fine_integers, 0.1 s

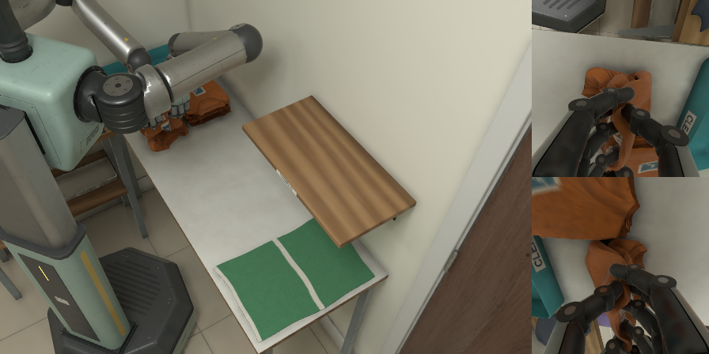R 483 -100 872, 10 21 -97, -60 -77 -23, 1, tips 0 -5 144, 23 -3 144, 0 14 148, -23 2 145. L 405 -40 868, 18 14 -97, 58 78 22, 4, tips 0 9 144, 23 6 143, 0 -13 147, -23 -1 146. Base. Camera -624 -837 2130, 59 21 -78, 35 -94 1
48307,-9965,87234,-27536,9341,-452,116,0,-517,14372,2303,-266,14390,0,1369,14784,-2303,164,14517,40488,-3952,86825,9492,28466,2876,442,0,894,14381,2303,629,14340,0,-1318,14689,-2303,-140,14583,0,0,0

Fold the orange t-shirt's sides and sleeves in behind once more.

48440,-9830,87738,-27540,9345,-442,0,0,471,13832,2303,-298,14373,0,275,14429,-2303,-113,14401,40621,-3822,87343,9485,28473,2873,0,0,-38,13953,2303,660,14321,0,-436,14387,-2303,192,14361,-25,0,-1
